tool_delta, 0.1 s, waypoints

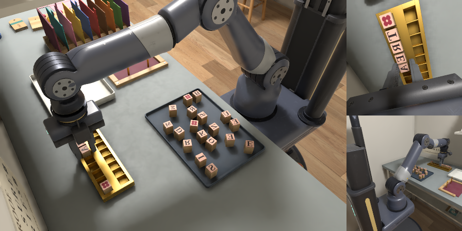R -207 562 405, 0 100 0, 82 0 57, 26. Base. Camera 1390, 0 74 68, 100 0 0

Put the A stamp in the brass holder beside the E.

R499503478500500501500 B500500500
